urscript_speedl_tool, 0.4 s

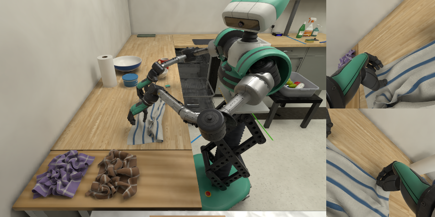R -135 590 972, 1 100 0, -100 1 -3, 0, tips 17 44 124, 21 56 125, 4 50 126, -12 48 122, -28 50 109. L -139 599 748, 1 100 0, 100 -1 2, 39, tips 15 -19 124, 22 -74 126, 4 -74 126, -13 -71 121, -28 -73 109. Base. Camera 1557, -1 57 82, 100 1 0

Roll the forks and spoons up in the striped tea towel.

speedl(in_tool([0.000, 0.000, 0.000, 0.00, 0.00, 0.00]), a=5) # right
rq_move(255) # right
set_thumb([0.000, 0.000, 0.000]) # right
set_index([0.000, 0.000, 0.000]) # right
set_middle([0.000, 0.000, 0.000]) # right
set_ring([0.000, 0.000, 0.000]) # right
set_little([0.000, 0.000, 0.000]) # right
speedl(in_tool([0.012, -0.006, 0.021, 0.00, 0.00, 0.02]), a=5) # left
rq_move(150) # left
set_thumb([0.000, 0.000, 0.000]) # left
set_index([0.000, 0.000, 0.000]) # left
set_middle([0.000, 0.000, 0.000]) # left
set_ring([0.000, 0.000, 0.000]) # left
set_little([0.000, 0.000, 0.000]) # left
set_base([0.000, 0.000, 0.000])
